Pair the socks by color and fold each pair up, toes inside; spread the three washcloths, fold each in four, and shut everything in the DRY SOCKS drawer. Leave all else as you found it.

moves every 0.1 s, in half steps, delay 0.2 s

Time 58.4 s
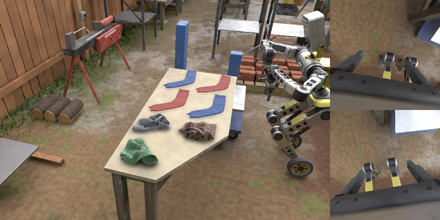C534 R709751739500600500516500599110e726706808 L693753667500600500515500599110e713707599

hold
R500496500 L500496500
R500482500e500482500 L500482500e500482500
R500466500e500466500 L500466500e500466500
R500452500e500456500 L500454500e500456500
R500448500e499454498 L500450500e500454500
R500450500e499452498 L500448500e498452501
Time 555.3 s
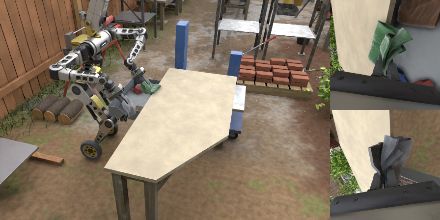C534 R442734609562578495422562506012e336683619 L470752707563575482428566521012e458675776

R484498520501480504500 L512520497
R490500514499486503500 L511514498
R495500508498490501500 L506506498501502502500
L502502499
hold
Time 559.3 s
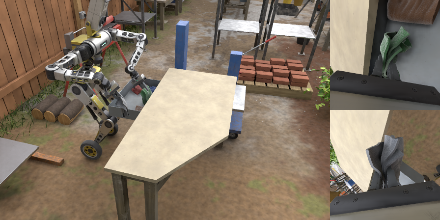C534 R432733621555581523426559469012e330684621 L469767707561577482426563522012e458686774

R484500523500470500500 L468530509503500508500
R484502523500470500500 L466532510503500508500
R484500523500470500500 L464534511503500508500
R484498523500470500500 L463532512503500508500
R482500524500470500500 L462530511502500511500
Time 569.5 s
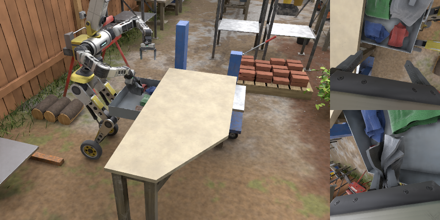C534 R442758726518578560478562425012e403688633 L469727771501598478404507527110e439670849

hold
hold
hold
R500498500502500499500
hold
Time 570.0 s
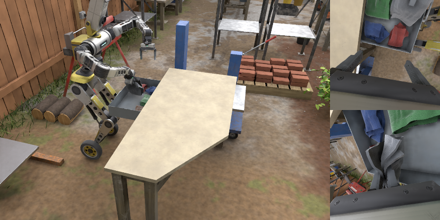C534 R441758726518578560478562425012e403688633 L469727771501598478404507527110e439670849

hold
hold
hold
hold
hold
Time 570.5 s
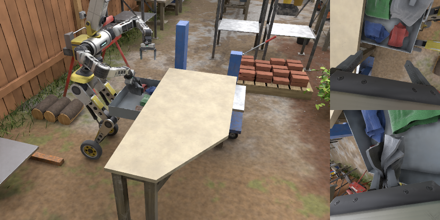C534 R441758726518578560478563426012e402688633 L469727771501598478404507527110e439670849

hold
hold
hold
hold
R497506499
R497512499e504498502
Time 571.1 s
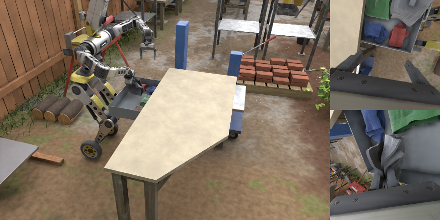C534 R441758726518578560478563426012e402688633 L469727771501598478404507527110e439670849

R496518498e501504502
R495520496 L500498500
R493524493
R494528487
R495528482
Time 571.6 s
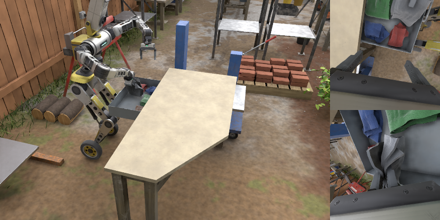C534 R441762726518578560478563426012e402689633 L469727771501598478404507527110e439670849

R495528477
R492528477
R491528475498498501500
R492530469
R491530468497500499500
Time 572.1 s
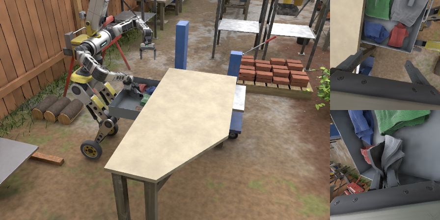C534 R439769721518578560478563426012e399693631 L469727771501598478404507527110e439670849

R490530466497500499500
R490530466496500501500
R489530464496500501500
R488528463496500501500
R489526462494498502500e487498492
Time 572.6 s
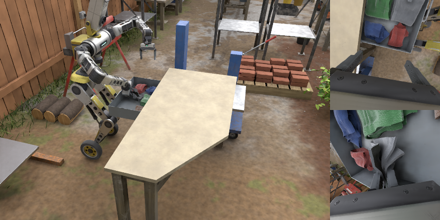C534 R436777712518579558478561424012e395694628 L469727771501598478404507527110e439670849

R490524463494498502500e491496494
R491520465494500502500 L500500500
R490516466494500502500e480506492
R491512472494500502500e477510491
R495508482e484508494
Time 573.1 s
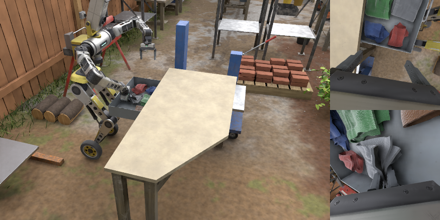C534 R433784702517582555477557421012e391695626 L469727771501598478404507527110e439670849

R498506489e491506497
R499502496498500501500
R500500500
hold
hold
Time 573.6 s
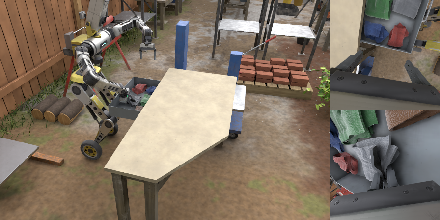C534 R432786698516584553476555420012e387696625 L469727771501598478404507527110e439670849

R499502498494498502500
R499504498489498502500
R500506500483500504500
R500508500480500506500
R500508500478500507500
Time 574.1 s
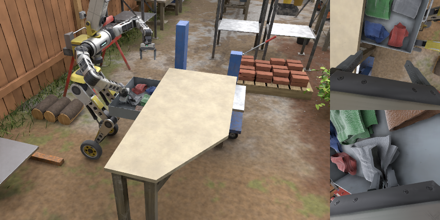C534 R432786698515586549476552418012e388696625 L469727771501598478404507527110e439670849

R502508499478500507500
R503508501477500505500
R501508502477500505500
R499506503482500505500
R499506503486500504500
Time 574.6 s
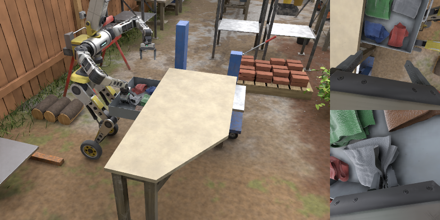C534 R432788698510594533474534410012e396695629 L469727771501598478404507527110e439670849

hold
R500506500497500502500
hold
hold
hold
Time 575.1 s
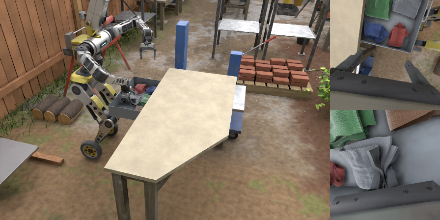C534 R432788698508597523473524407012e400695632 L469727771501598478404507527110e439670849

R498504501501500502540
R498504501501500502540
R499504498500500500540
R499502498500500500518
hold
hold
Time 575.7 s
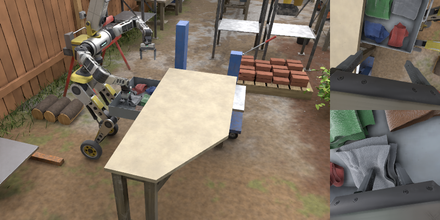C534 R432789698507597523473524407052e400695632 L469727771501598478404507527110e439670849

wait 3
R500496500
R499492498
R499482498
R499474496
R498460494
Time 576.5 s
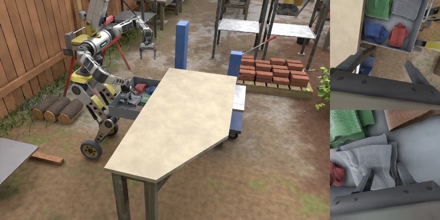C534 R432788698507597524472525407060e400695632 L469727771501598478404507527110e439670849

R497452492e490466488
R498452494
R498462494
R498478497
hold
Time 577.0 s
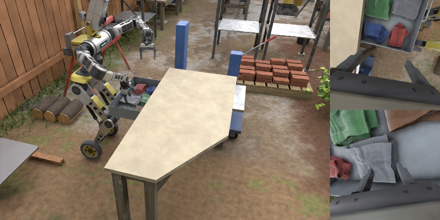C534 R432777697507597523473524407060e397688629 L469727771501598478404507527110e439670849

hold
hold
R498490501498506501493
R495476503498514501500
R492460505498524504500
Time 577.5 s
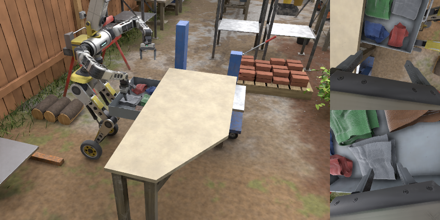C534 R431775696507597523472524407060e396687628 L469727771501598478404507527110e439670849

R487454506498530504493
R487458509498532504500
R485468510497532507493
R485480510497532507500
R483488511498532504493
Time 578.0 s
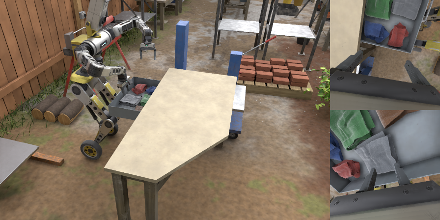C534 R428764698509598519450521416039e395683627 L469727771501598478404507527110e439670849

R482494512498532504500
R483494514497532507500e517500511
R484496515497532507500e520496513
R484496515498534504500
R481496515498534504500
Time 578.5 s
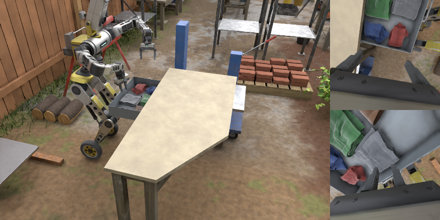C534 R424761701509599514426516435032e397683629 L469727771501598478404507527110e439670849

R479496516499532506497
R480498518497532507500
R482498516496532505500
R482498516496532505500
R480500518498534504500
